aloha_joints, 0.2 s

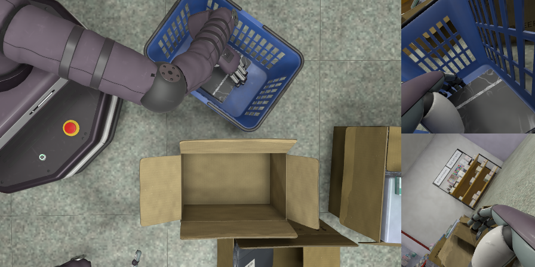R joints 27 92 8 69 -88 -71 100, 680 -51 292, -5 99 14, 100 5 4, 114, tips 15 -24 137, 21 109 141, 4 109 141, -13 110 136, -28 111 118. L joints 22 97 -69 82 143 67 -121, 400 533 48, 4 -6 -100, -99 -16 -3, 114, tips 15 27 136, 21 -118 136, 5 -119 136, -12 -118 133, -28 -113 116. Torso joints 73. Camera 473 316 1076, 3 0 -100, 71 70 2
[0.375, 1.701, -1.209, 1.426, 2.493, 1.176, -2.120, 1.00, 0.015, 0.027, 0.136, 0.021, -0.118, 0.136, 0.005, -0.119, 0.136, -0.012, -0.118, 0.133, -0.028, -0.113, 0.116, 0.467, 1.609, 0.146, 1.204, -1.544, -1.244, 1.749, 1.00, 0.015, -0.024, 0.137, 0.021, 0.109, 0.141, 0.004, 0.109, 0.141, -0.013, 0.110, 0.136, -0.028, 0.111, 0.118, 0.073]

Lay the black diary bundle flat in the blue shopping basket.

[0.378, 1.704, -1.208, 1.418, 2.490, 1.170, -2.115, 1.00, 0.015, 0.028, 0.135, 0.021, -0.119, 0.135, 0.005, -0.120, 0.135, -0.012, -0.119, 0.132, -0.028, -0.114, 0.115, 0.467, 1.608, 0.146, 1.204, -1.544, -1.244, 1.749, 1.00, 0.015, -0.024, 0.137, 0.021, 0.109, 0.141, 0.004, 0.109, 0.141, -0.013, 0.110, 0.136, -0.028, 0.111, 0.118, 0.072]
